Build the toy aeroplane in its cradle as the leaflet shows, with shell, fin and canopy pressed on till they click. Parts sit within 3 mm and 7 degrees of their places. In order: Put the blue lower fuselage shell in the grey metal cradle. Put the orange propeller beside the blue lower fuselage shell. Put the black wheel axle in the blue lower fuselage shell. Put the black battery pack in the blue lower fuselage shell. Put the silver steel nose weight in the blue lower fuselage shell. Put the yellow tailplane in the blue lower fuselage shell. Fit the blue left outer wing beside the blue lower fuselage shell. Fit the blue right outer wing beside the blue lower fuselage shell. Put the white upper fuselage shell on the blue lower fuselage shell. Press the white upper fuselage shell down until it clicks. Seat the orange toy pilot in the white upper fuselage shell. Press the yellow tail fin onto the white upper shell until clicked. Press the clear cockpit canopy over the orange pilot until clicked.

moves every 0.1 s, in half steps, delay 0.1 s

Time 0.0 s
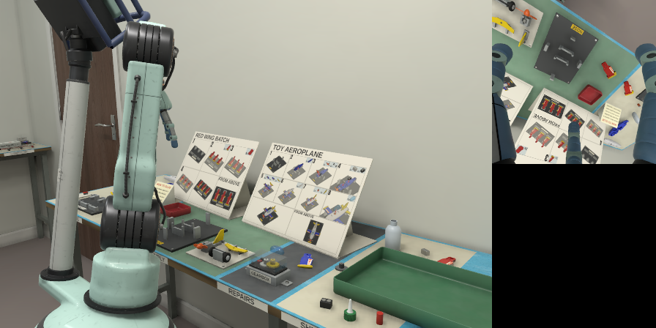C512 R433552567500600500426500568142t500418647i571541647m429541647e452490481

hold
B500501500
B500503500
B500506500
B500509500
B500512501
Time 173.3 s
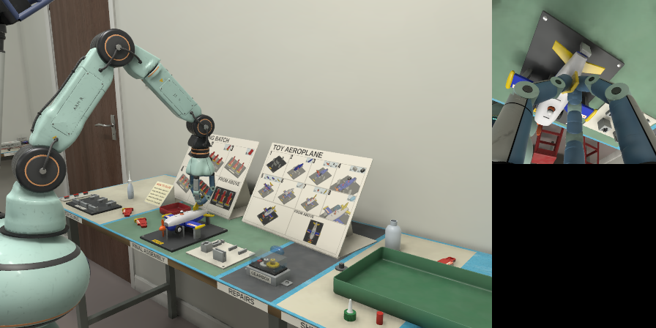C512 R459607596496600502575505434001t500489647i507504646m495504647e408486558

R500502498
R498502498
R498502498
R500504500
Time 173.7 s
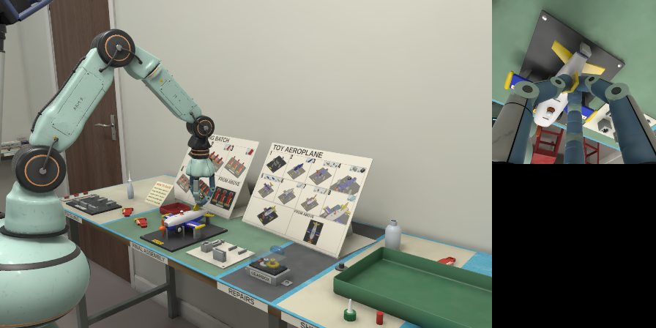C512 R459608595496600502575505434001t500489647i507504646m495504647e408486559

R500508500
hold
hold
hold
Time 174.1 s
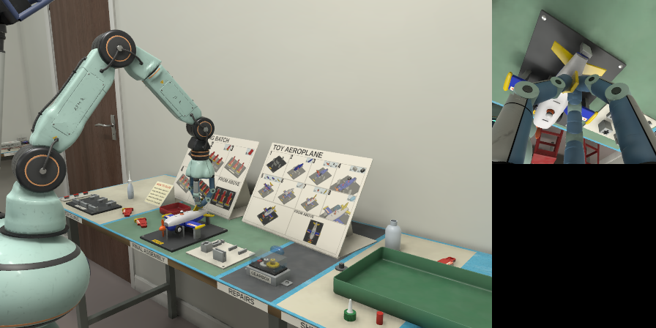C512 R459609595496600502575505434001t500489647i507504646m495504647e409486559

R496504496498500500500t500517490i481488486m519485484
R494506494496500502500t500526482i470482473m530479470
R494508492496500504500t500531478i466480466m535479463
R492510490i466480466
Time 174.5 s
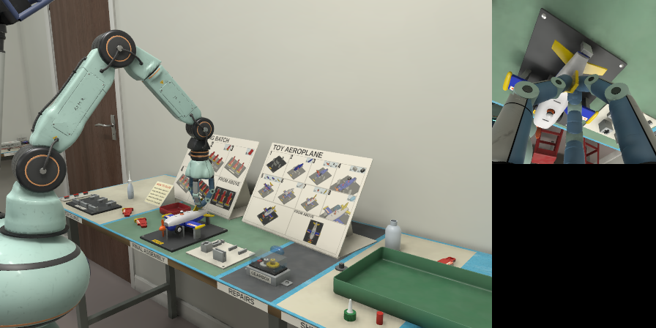C512 R459609595495600501574504433000t500490646i506504645m496504646e409486559

R490514490498500504500
R489516487496500504500
R489516487
hold
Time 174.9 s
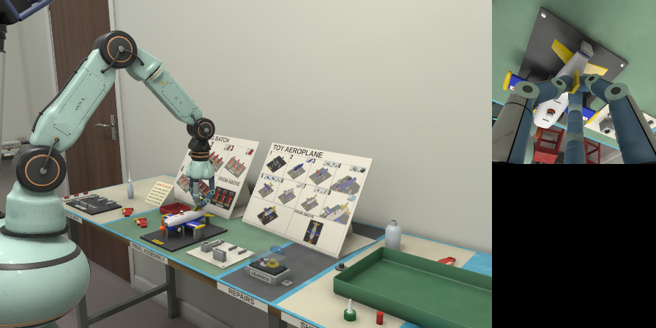C512 R459610595494600500574504433000t500491646i506504645m497504645e409487559

Rt500529479
hold
R489516487
R489518487
R489522487
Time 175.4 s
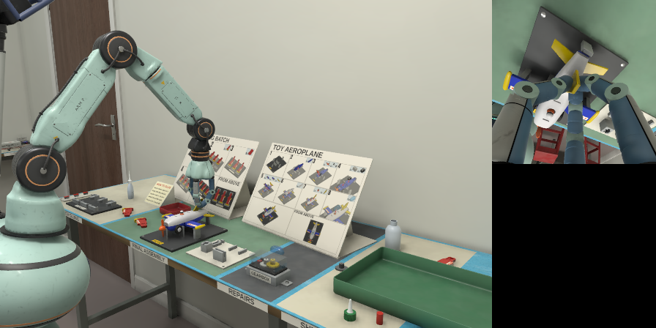C512 R459610595495600500574504433000t500491645i506504645m497504645e409487559

R489524487
R489524487496500506500
R489524487m533478465
R489524487496498504500
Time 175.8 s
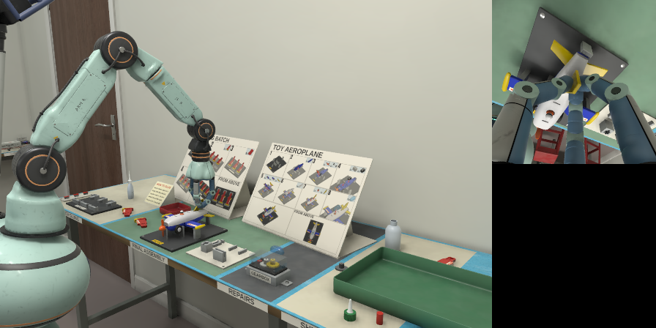C512 R459610595494600500574505433000t500491645i507504645m497504645e410487560

hold
hold
R489520487
R490520490
hold
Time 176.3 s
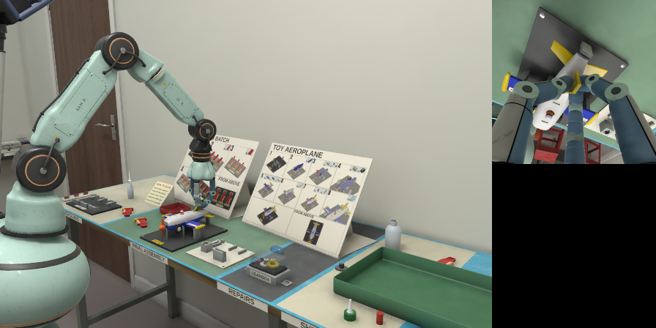C512 R459611595493600499574505433000t500491645i506504645m497504645e411488560

hold
hold
hold
R490512492500500500500
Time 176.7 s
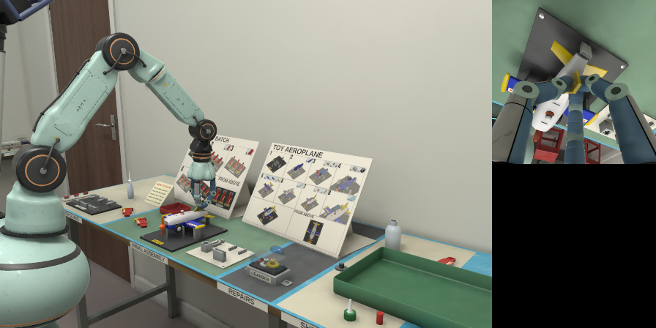C512 R459611595493600499574505433000t500491645i506504645m497504645e411488560

R494508496502500498500
R496502498504498496500
R498498500t500522485i472483476m527482475
R500500500502500498500t500508496i489494494m511493493
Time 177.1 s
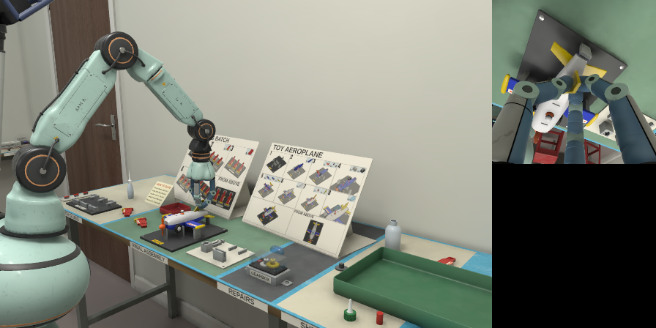C512 R459611595495600501574505433000t500491645i506504645m497504646e410487560

Rt500499500i501500500m500501500
Rt500497500i503502500m498502500
Rt500496499i504502499m497502499
Rt500491500i507504500m490504500
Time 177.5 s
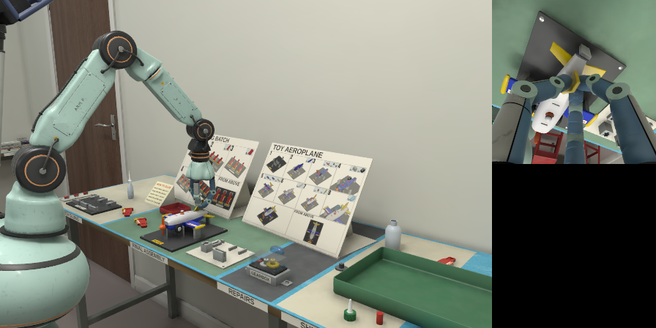C512 R459610595496600502574505433004t500488646i508505646m495506647e409487559

R500500500t500491501i507503501
Rt500496501m492503501
Rt500501501
Rm498500500
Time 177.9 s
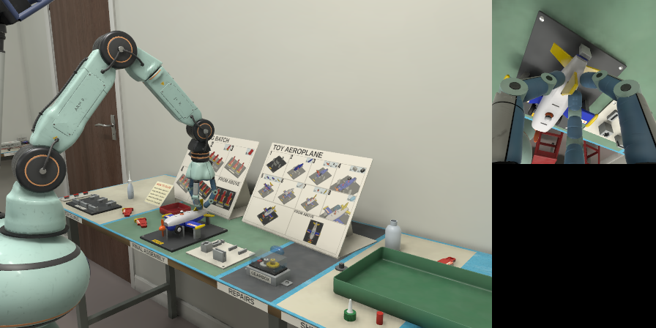C512 R459610595496600502574505433021t500480646i515509646m485510647e409487559

Rt500501500i501501500
hold
hold
R500482500
R502460498t500494500i505503500m494503500
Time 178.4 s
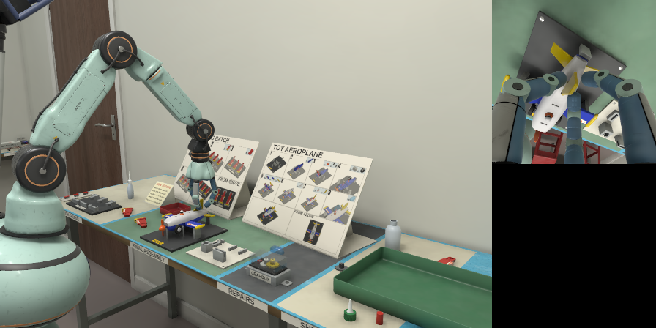C512 R459610595496600502574505433022t500481646i516510647m484510646e409487559

R515448489t500486500i512507500m487507500
R527448475500504500500
R540464466500526500500
R548484458498550500500
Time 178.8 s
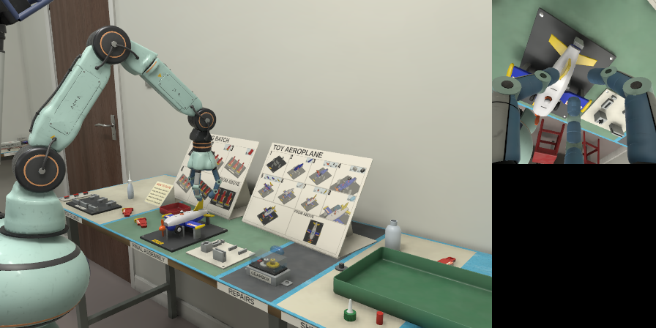C512 R462600593496600503573505432043t500470647i525515647m475515646e406483555

R562496449498560500500
R573500439498562500500
R577500433498562498500
R579500431498562498500
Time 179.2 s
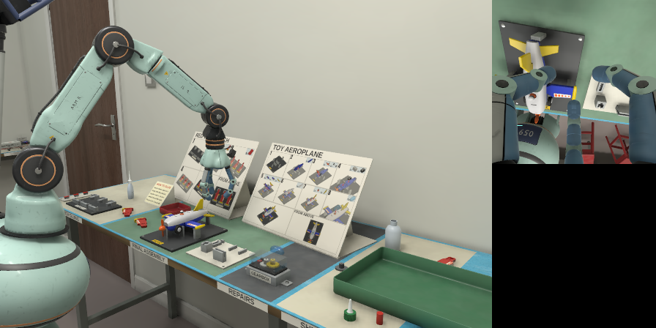C512 R475598582497600503539504408050t500467646i528516647m471517647e412485552

R577500433498560498500
R581500433496562498500
R577500433496560500500
R579502433498560500500
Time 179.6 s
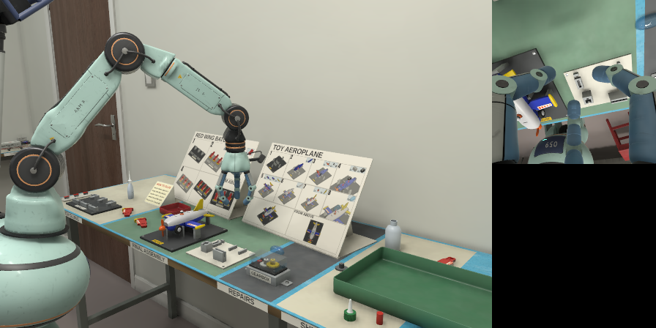C512 R493598567499600502493502400050t500467646i528516647m471517647e421490547

R577502435498560498500
R575502435498562500500
R560508447498556500500
R548520460498548500500
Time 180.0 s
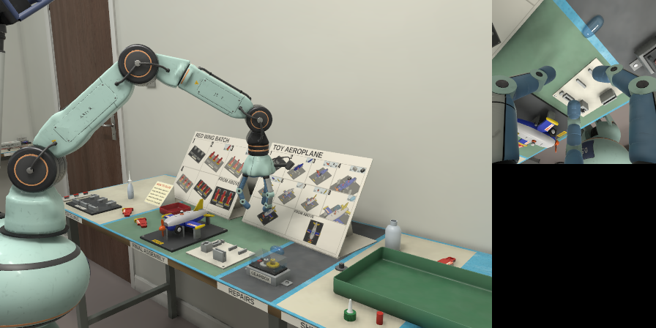C512 R510599553499600501449501414050t500467646i528516647m471517647e432499542

R535544471498528498500
R527566479498510498500
R515576489
R506572496
